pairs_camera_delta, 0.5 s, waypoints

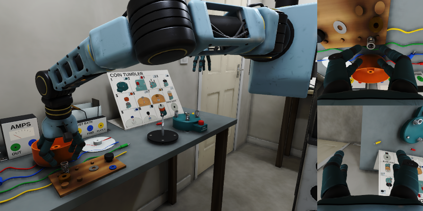R 255 -215 1092, 1 97 23, -61 19 -77, 112, tips 19 -66 131, 19 66 131, -19 66 131, -19 -66 131. L -277 144 539, -14 90 41, -79 15 -59, 37, tips 18 27 131, 19 -26 131, -19 -27 131, -19 26 131. Base. Camera 321, -1 -97 -23

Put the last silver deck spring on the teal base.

R: position x=+0 y=+0 z=+1 rotation rx=+0.1 ry=+0.0 rz=+0.0 | L: position x=+0 y=+13 z=+3 rotation rx=+4.9 ry=-1.2 rz=+3.2 grip=+1 index index_x=+0 index_y=+0 index_z=+0 middle middle_x=+0 middle_y=+0 middle_z=+0 ring ring_x=+0 ring_y=+0 ring_z=+0 | base forward=+0 left=+0 turn_left=+0.0
